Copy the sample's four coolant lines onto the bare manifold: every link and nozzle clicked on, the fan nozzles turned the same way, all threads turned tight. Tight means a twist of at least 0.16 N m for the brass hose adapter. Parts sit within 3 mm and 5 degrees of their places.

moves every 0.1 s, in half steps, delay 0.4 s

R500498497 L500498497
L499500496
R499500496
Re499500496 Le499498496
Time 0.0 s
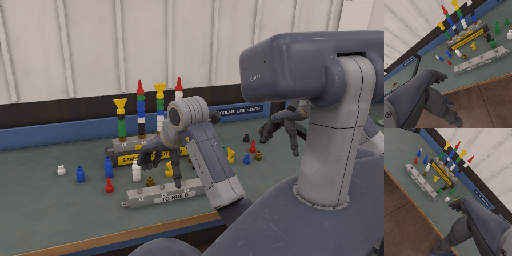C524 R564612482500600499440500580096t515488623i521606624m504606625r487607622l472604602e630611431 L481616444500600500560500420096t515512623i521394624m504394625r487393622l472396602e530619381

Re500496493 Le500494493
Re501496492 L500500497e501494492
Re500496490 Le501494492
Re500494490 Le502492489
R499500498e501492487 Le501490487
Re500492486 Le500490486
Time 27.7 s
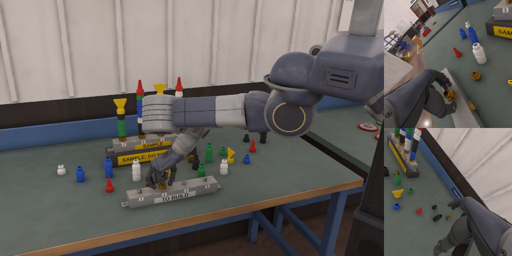C524 R596611595500600499426500568096t515488623i524605624m506606625r490540566l479539560e671601542 L474661502499600499596502527040t515481624i524425626m507426625r490460566l478461559e479575444

Lt500496500i500506500m500505500
Lt500496500i500506500m500505500
Li500506500m500505500
Lt500497500i500506500m500505500
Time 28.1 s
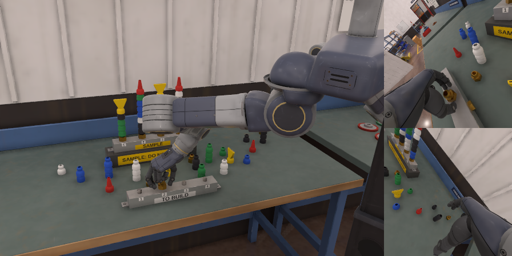C524 R596611595500600499426500568096t515488623i524605624m506606625r490540566l479539560e671601542 L474661502499600499596502528036t515479624i524428626m507428625r490460566l478461559e479575444

Lt500496500m500500499
L502498499502502499500t500496499i499503499m500503499
L502498499500522500500t501487497i498506498m499506498r500500498l501500498
L502500499501546502500t502481494i498511496m499511496r500500497e490476475
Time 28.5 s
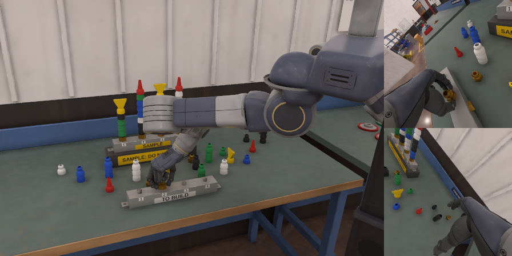C524 R596612595500600499426500568096t515488623i524605624m506606625r490540566l479539560e671601542 L474661502498600499595502530026t515475624i524435626m507433626r490460566l478461559e480575444

L500498500501574502500t502480494l501500497
L499498498500594500500t502479494i499513496m500511496r500500497e485454440
L500498497500604500500t501483495i499510497m500509497r500500497l501500498
L500498497500606500500t501484496i499509498m500507498l500500498e493464417
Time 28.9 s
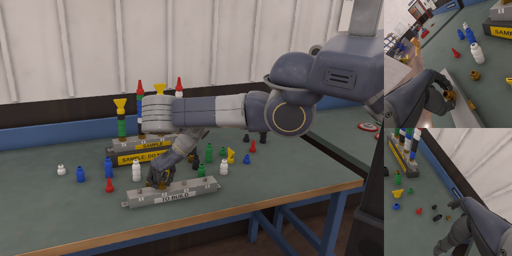C524 R596612595500600499426500568096t515488623i524605624m506606625r490540566l479539560e671601542 L474661502498600500599502513023t515473624i524436626m506434625r490460564l479460558e478573441

L500500497500606500500t500482495i498510497m500508497r500500497l500500498e498468428
L500500497500604500500t501480494i498511497m500509497l500500498
L500500500500602500500t501479493i498512496m500510496r500499497l500499498
L500500500500600500500l500499498
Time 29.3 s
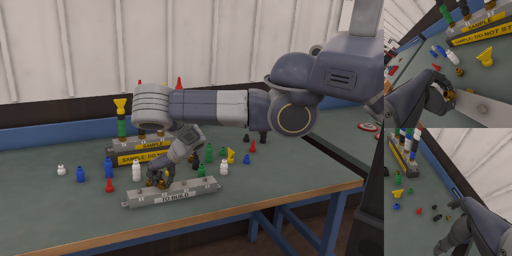C524 R596611595500600499426500568096t515488623i524605624m506606625r490540566l479539560e671602542 L474661502499600501581501441023t516474624i524437625m506435625r490460561l479460555e475563426

L500498503503600500500t500479494r500499498l500499498e508462556
L500498503502600499500e503498539
L500498500499602498500e497534527
L500498500500604500500i498510497m499508497r500499499l500499499e494564519
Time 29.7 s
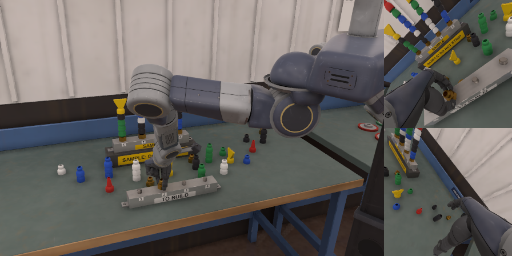C524 R596611594500600500426500568096t515488623i524605624m506606625r490540566l479539560e671601542 L475661502499600501515501401022t516473624i525437626m507435625r490460558l478460553e476550427

L500498500500604500500e496582525
Re500498503 L498498501498604501500e506590543
L498500501498604501500r499498499e518578571
L498500501500602500500e529564590
